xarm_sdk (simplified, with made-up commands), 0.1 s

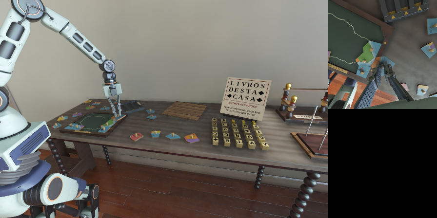R 311 -367 93, 0 0 -100, 36 -93 0, 11. Base. Camera -556 -602 488, 91 -5 -42, -9 -99 -7
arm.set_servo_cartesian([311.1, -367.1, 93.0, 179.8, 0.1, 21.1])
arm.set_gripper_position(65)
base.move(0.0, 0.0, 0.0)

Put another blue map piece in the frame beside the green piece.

arm.set_servo_cartesian([305.2, -345.4, 92.0, 180.0, -0.1, 6.9])
arm.set_gripper_position(43)
base.move(0.0, 0.2, 0.0)
